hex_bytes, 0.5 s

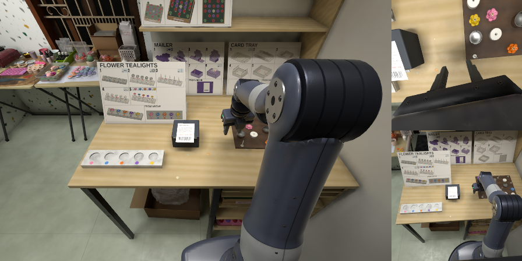R 151 520 516, -3 98 20, 99 0 16, 47. Base. Head -6 45. Camera 632, 0 71 71, 100 0 0

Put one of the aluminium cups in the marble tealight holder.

9CDB53A0D8118637E0937800800800800800
